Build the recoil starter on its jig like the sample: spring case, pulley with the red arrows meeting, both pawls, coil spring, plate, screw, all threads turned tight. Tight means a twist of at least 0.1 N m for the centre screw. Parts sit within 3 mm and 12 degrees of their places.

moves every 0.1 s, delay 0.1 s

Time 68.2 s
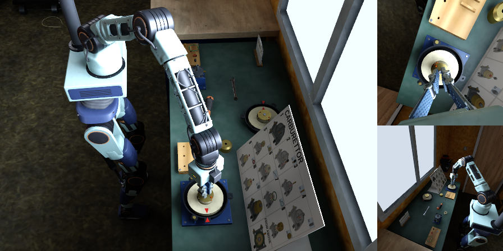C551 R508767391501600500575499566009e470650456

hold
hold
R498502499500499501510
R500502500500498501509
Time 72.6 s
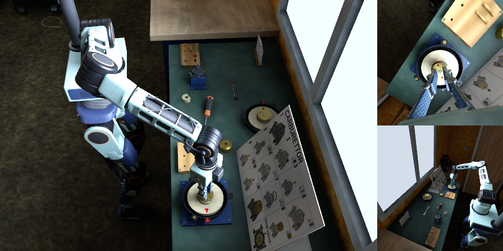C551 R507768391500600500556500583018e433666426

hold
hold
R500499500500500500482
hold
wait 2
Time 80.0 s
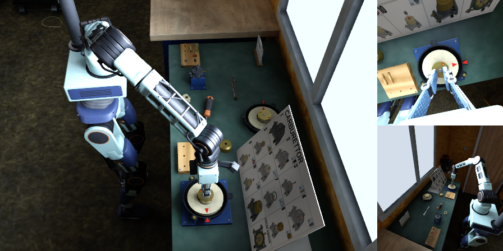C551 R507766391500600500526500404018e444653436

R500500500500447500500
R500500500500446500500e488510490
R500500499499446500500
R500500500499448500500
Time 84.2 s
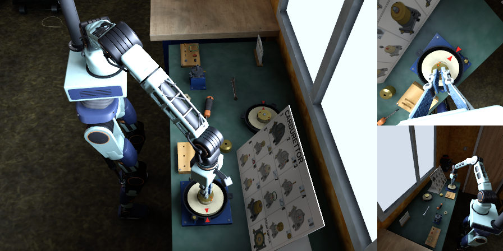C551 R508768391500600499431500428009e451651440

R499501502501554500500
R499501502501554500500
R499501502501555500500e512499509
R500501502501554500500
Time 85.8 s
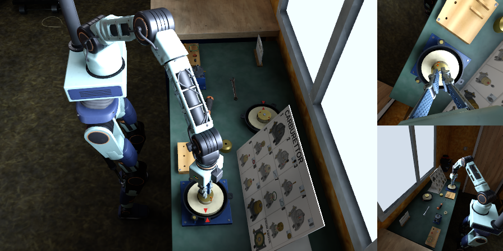C551 R508768391500600500575500567009e472651458

hold
hold
R501500500500499500510
R500500500500499500509
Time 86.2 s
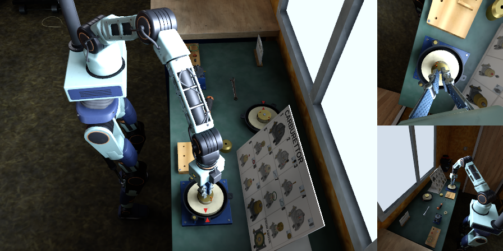C551 R508768391500600500577500563011e472651458

hold
hold
R499500500500499500500
R500497500500492500500
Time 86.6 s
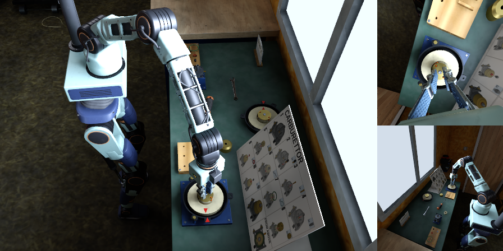C551 R508768392500600500577500564018e472651458

R500494500500482500500
R500495500500467500500
R500499500500455500500
R500500499500448500500
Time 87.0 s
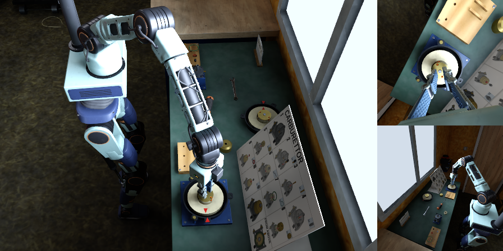C551 R508766392500600500540500592018e469649456

R500500500500447500500
R500500500500447500500
R500500500499447500500
R500500500499447500500
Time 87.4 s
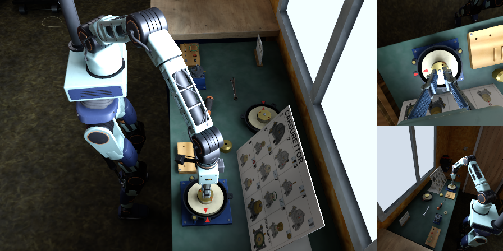C551 R508766391500600500472500596018e464649452

R500500501500447500500
R500499500500448500500e486500488
R500500499500447500500
R500500500500447500500
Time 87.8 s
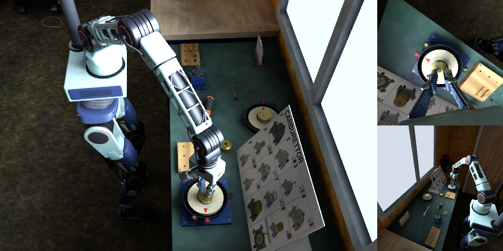C551 R508766391500600500412500547018e459649447

R500500501500448500500
R499500500499447500500
R499500500499447500500
R500500500500447500500e486504489
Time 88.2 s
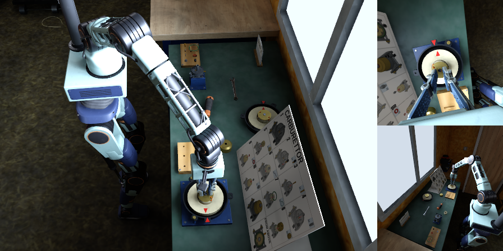C551 R507766391500600500404500470018e454649444

R500500500500446500500
R500500499500447500500
R501500500500447500500
R500500500499447500500
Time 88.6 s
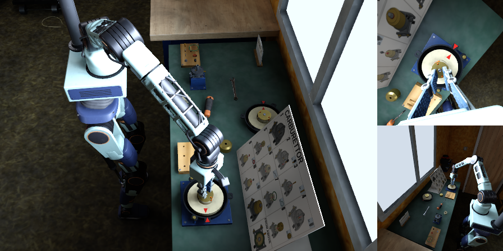C551 R507766391500600500454500411018e449651439

R499500500499447500500e486506490
R500500500500447500500
R500500499500447500500
R500500500499447500500
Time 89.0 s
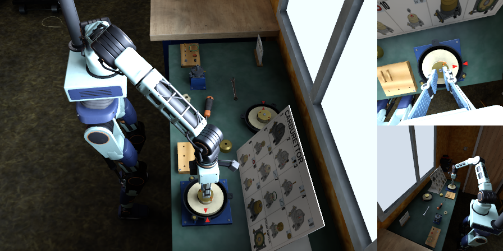C551 R507766391500600500532500405018e443654435

R500500501499447500500
R500500500500447500500
R500500499500447500500e488511490
R500500499499447500500
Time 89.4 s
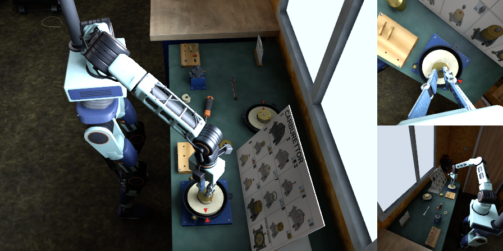C551 R507766391500600500594500466018e439657432

R500500500499447500500
R500500501500447500500
R500500500500451500500
R500503499499469500500
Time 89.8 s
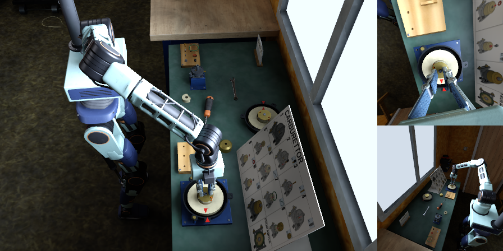C551 R507766391500600500594500533018e435661429

R500507500500488500500e497507496
R500507500500498500500e498506497
R500504500
R500501500
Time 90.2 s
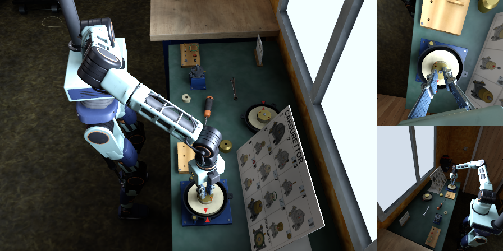C551 R507768391500600500586500550018e435663428

R500501500
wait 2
R500500500
R500499500500500500491
R500499500500500500491
R501499500500500500482
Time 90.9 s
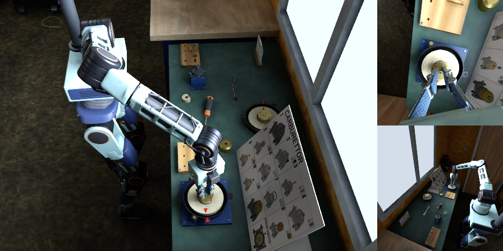C551 R507768391500600500587500550016e435663428

R500500500
hold
hold
R500500500500504500500
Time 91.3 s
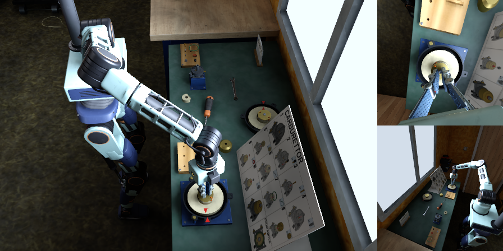C551 R507768391500600500587500550009e435663428

R500500500500523500500
R500500500500543500500
R500500500501552500500
R500500500501553500500e508492506
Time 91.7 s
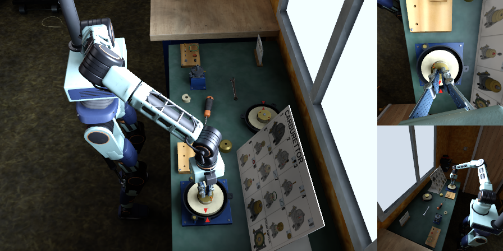C551 R507768391500600500600500500009e438660430

R500500500501555500500
R500500500500555501500
R499500500500554501500
R499500500501553500500e509492508
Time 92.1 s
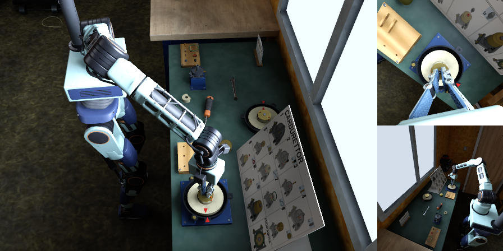C551 R507768391500600499568499427009e442656434

R499500501501554500500
R499500501501554501500
R499500501501554501500e512494509
R499500501501555501500
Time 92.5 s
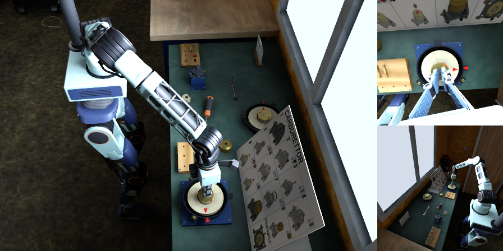C551 R508768391500600500494500400009e447653437

R499500501501554501500
R499500502501554501500e511495509
R499500502501554500500
R499500502501555500500
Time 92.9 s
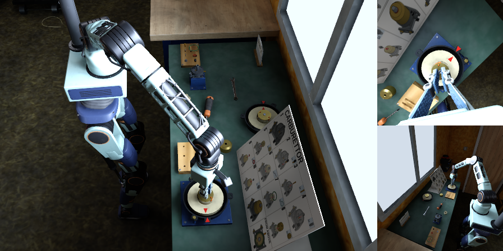C551 R508768391500600500430500428009e452651441

R499500502501554501500
R499499502501553501500
R500499502501553500500e511498509
R500499502501554500500
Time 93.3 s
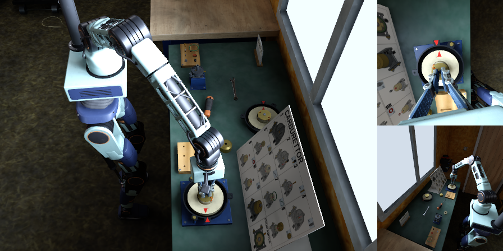C551 R508768391500600500401500511009e457650445

R500499502501555500500
R500499502500554501500
R500499502500554501500e512499510
R500499502501554500500
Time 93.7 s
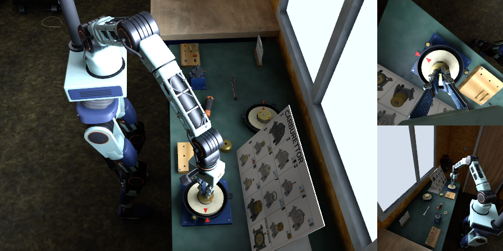C551 R508768391500600500440500580009e463649450

R500499502501554500500
R500499502501554500500
R500499502500554500500
R500499502500554500500
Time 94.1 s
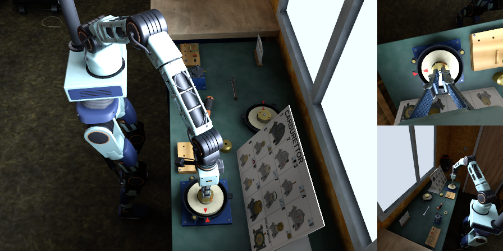C551 R508768391501600500507500600009e468650454

R500499502501554501500
R500499501501551501500e510504508
R501499501500532500500
hold
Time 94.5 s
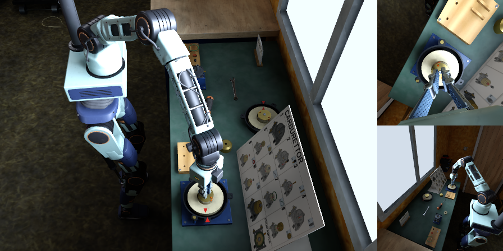C551 R508768391500600500575500567009e472651458

R500499501500502500500
hold
hold
R500499501500500500510
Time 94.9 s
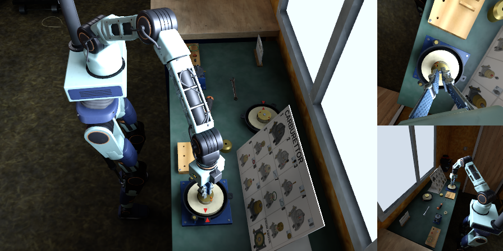C551 R508768391500600500576500565009e472651458

R500499501500500500508
hold
hold
R500498500
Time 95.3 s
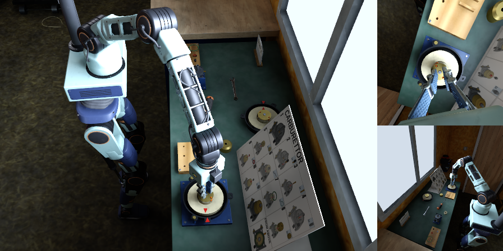C551 R508767392500600500576500565018e473651458

R500486502500498500500
R501475508499495500504
R502478526497484501500
R503489545495473502504
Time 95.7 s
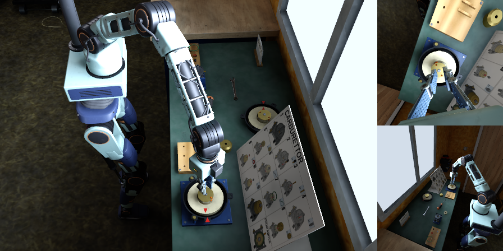C551 R508760396500600498568502573022e471644463

R504497555494467503500
R503499555494466504503
R503500555495466505500
R503500555495467506503
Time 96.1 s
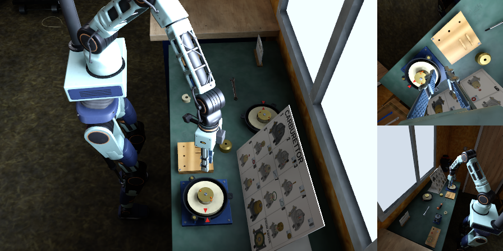C551 R510759420499599488524512596028e469631480

R504500554495467507500e495484533
R504500555495467507503
R503500555495467508500
R503500555495467509503
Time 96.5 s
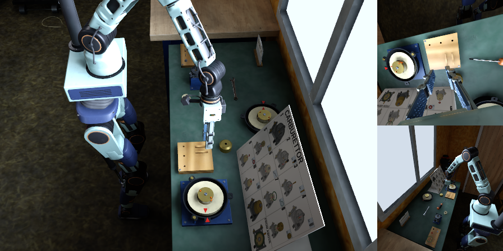C551 R511759444497598478473520594034e467625495

R504500554496468509500
R503500555496468510503
R502500554496469511500e498497529
R503501555496468512503e498499527
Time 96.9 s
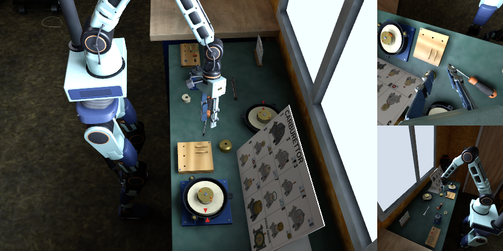C551 R512759468495595469430518568040e465623510

R504501554496468513500e500502526
R503502553496470513500e502504525
R503511550497473512500e509509524
R502521545498478510500e515516524
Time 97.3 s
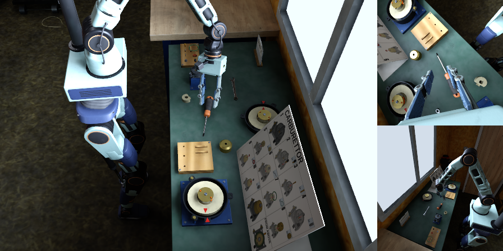C551 R514762493493591460403504525044e467625522

R502527532498486507500e518518520
R501525518499494503503
R500515507
hold
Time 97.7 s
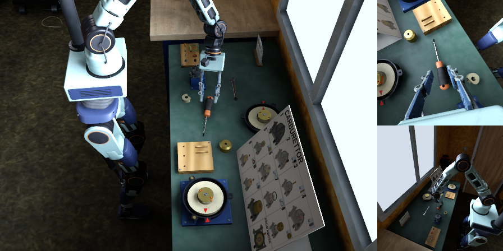C551 R514770500493590458401500516047e473632529

R500500500
hold
hold
hold
R501508499
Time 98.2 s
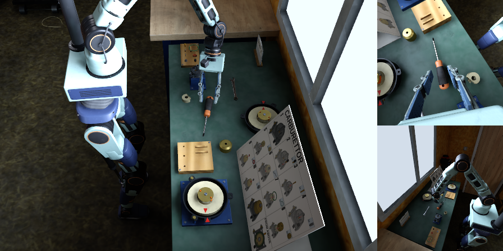C551 R514770500493591458401500516047e473632528

R501516499
R501518499
R501516500501500500500
R501514500
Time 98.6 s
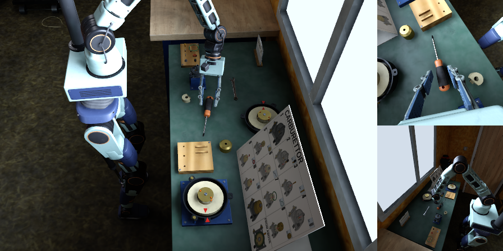C551 R515776500493590458401500516047e477636530

R500512500
R500507500
hold
hold
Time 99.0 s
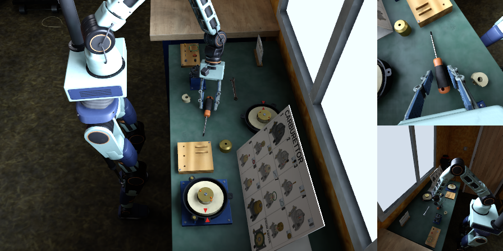C551 R515781500493591459401500516047e479639531

hold
R499500500500500500473
hold
hold
hold
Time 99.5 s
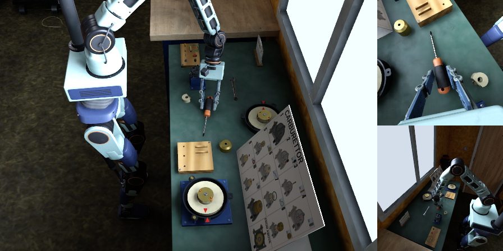C551 R515781500493591459401500516033e479639531

hold
hold
R500493499
R500483497
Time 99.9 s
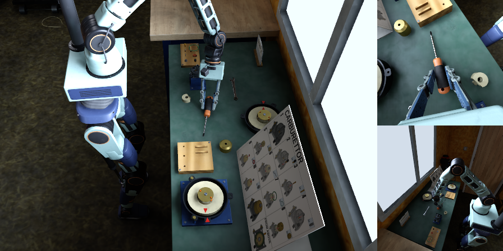C551 R515780500493591459401500516032e479638530

R501471491503501499500
R502460483507501498500
R503456475510503498500
R505457469512505498500
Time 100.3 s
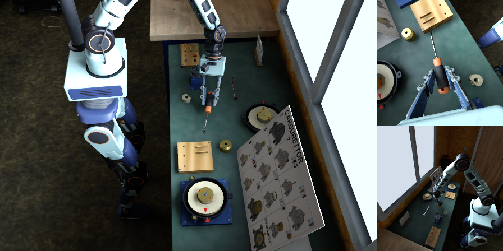C551 R515766495494594466402501518032e469626518

R507460465514506497500
R507463462516507496500
R506465460516508496500
R506468458516508495500
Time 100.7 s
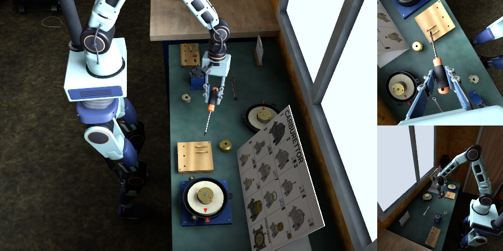C551 R517750479497599488404500527032e457618499

R504470456516508494500
R503472454516508494500
R502474453516509493500
R500477452515509493500e490508464
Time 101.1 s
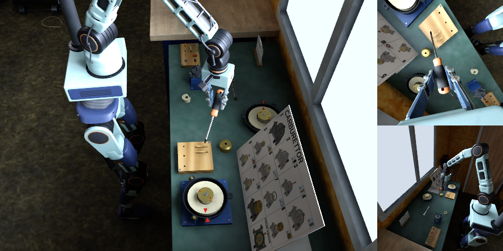C551 R519735458507598516409500541032e451618485

R498479451515509492500
R496481451515509491500
R495483450515509491500
R493484449515509490500
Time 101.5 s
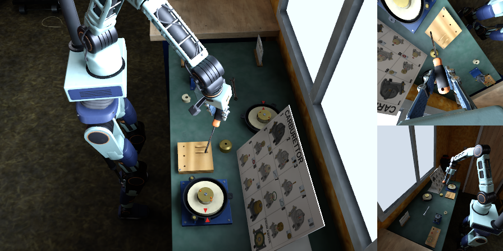C551 R518727439521592534414500551032e448624468

R492486449515510489500
R489488449515510488500
R487491449515510488500
R486493450514510488500
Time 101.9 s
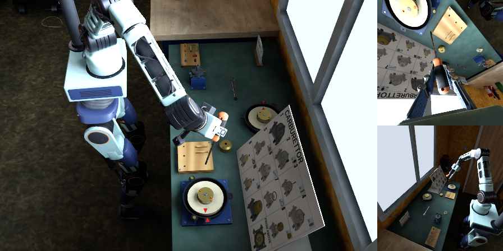C551 R514721417540577549422500563032e443635450

R484496449514511487500
R482498451513511486500
R483501457512510487500
R486503468509508489500
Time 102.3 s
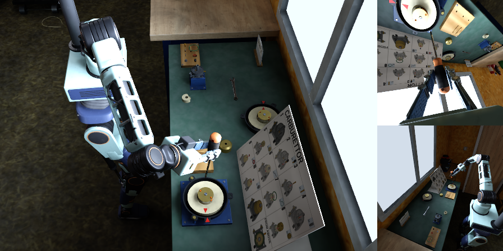C551 R506720393563554556434500575032e434653433

R492504481505505493500
hold
R500501499
hold
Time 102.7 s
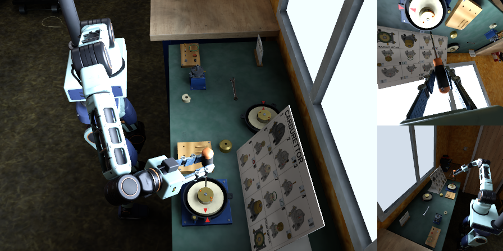C551 R504721389569547555437500578032e431658429

hold
R501510501
R502520501
R502525501501500501500
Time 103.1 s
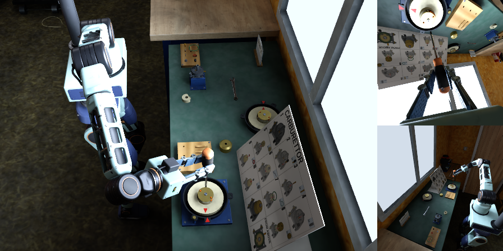C551 R504724389569547555437500578032e432660429

R501523500
R500518500
R500513500
R500509501
